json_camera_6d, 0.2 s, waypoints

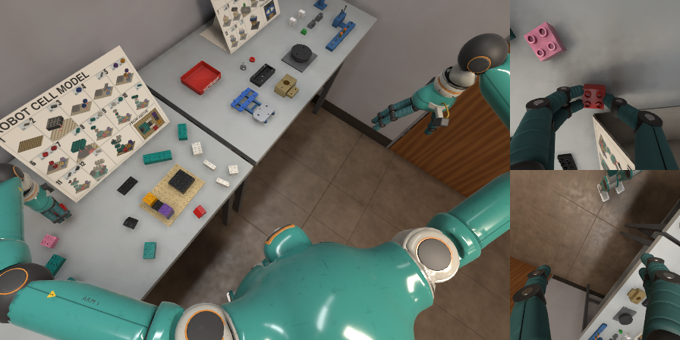R 397 -116 704, -12 43 90, -99 -13 -7, 126, tips 0 -75 146, 12 74 147, -12 74 147. L -605 120 811, -12 43 89, -70 -68 24, 25, tips 0 19 144, 12 -23 146, -12 -23 146. Base. Camera 875, 12 -43 -89
{"right": {"position": [0.397, -0.116, 0.704], "rotation": [-0.082, 0.896, -0.436, -0.989, -0.126, -0.073], "gripper": 0.126, "thumb": [0.000, -0.075, 0.146], "index": [0.012, 0.074, 0.147], "middle": [-0.012, 0.074, 0.147]}, "left": {"position": [-0.605, 0.120, 0.811], "rotation": [-0.709, 0.595, -0.378, -0.696, -0.678, 0.237], "gripper": 0.025, "thumb": [0.000, 0.019, 0.144], "index": [0.012, -0.023, 0.146], "middle": [-0.012, -0.023, 0.146]}, "base": [0.000, 0.000, 0.000]}

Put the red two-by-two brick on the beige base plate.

{"right": {"position": [0.397, -0.116, 0.703], "rotation": [-0.081, 0.897, -0.434, -0.990, -0.124, -0.071], "gripper": 0.126, "thumb": [0.000, -0.075, 0.146], "index": [0.012, 0.074, 0.147], "middle": [-0.012, 0.074, 0.147]}, "left": {"position": [-0.572, 0.087, 0.762], "rotation": [-0.703, 0.601, -0.380, -0.702, -0.673, 0.233], "gripper": 0.011, "thumb": [0.000, -0.011, 0.128], "index": [0.012, 0.003, 0.136], "middle": [-0.012, 0.004, 0.136]}, "base": [0.000, 0.000, 0.000]}
